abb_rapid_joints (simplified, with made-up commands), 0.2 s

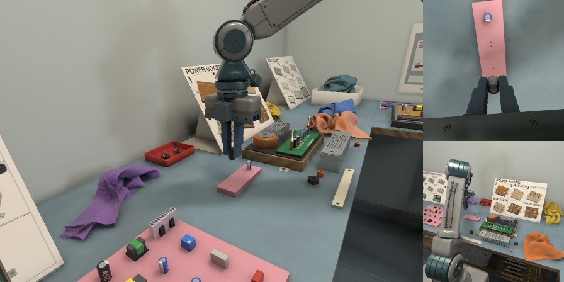R joints -6 37 28 90 -19 58 -51, 564 236 900, 0 1 -100, -100 0 0, 15. Torso joints 442. Base. Camera 309 660 1105, 56 -76 -35, -81 -58 -4
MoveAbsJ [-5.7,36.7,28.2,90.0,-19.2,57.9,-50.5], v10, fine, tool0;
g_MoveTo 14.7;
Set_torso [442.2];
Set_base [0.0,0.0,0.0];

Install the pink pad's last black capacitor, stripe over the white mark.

MoveAbsJ [-2.1,32.1,29.4,91.2,-17.0,61.1,-53.9], v300, fine, tool0;
g_MoveTo 9.7;
Set_base [0.0,-0.1,0.0];
